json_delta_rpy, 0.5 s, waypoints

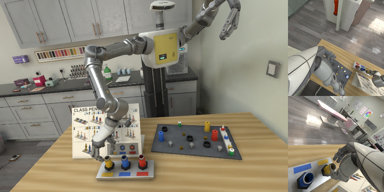R 553 -683 95, -3 -2 -100, 15 -99 2, 37, tips 14 24 134, 26 77 136, 7 77 135, -11 43 70. L 693 -204 585, -43 -54 -73, -79 -17 59, 104, tips 9 10 133, 25 -112 135, 6 -113 135, -11 -113 131. Base. Camera 1109 -708 593, -83 38 -40, 46 88 -12

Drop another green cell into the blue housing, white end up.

{"right": {"position": {"x": 30.6, "y": 78.1, "z": 17.2}, "rotation": {"roll": 0.2, "pitch": -0.6, "yaw": 1.3}, "grip": 0.35, "thumb": {"thumb_x": 0.3, "thumb_y": 0.1, "thumb_z": 0.1}, "index": {"index_x": 0.0, "index_y": 0.1, "index_z": 0.0}, "middle": {"middle_x": 0.0, "middle_y": 0.4, "middle_z": 0.0}, "ring": {"ring_x": 0.0, "ring_y": 0.5, "ring_z": 1.0}}, "left": {"position": {"x": -0.4, "y": 0.3, "z": 0.1}}}
